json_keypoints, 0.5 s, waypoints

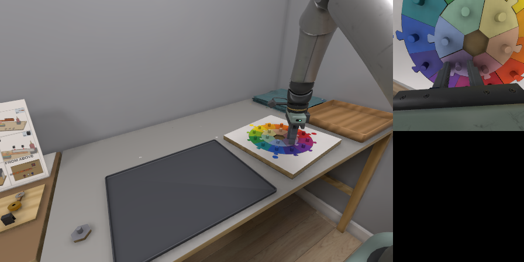R 488 -284 36, -1 0 -100, 73 -69 0, 32. Base. Camera 95 323 437, 79 -39 -47, -47 -88 -7
{"arm": {"points": [488.3, -284.1, 156.0, 468.8, -266.6, 36.1, 506.4, -302.1, 35.9]}, "base": [0.0, 0.0, 0.000]}

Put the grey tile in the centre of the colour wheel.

{"arm": {"points": [488.7, -262.0, 185.2, 468.8, -244.9, 65.3, 507.3, -279.4, 65.1]}}
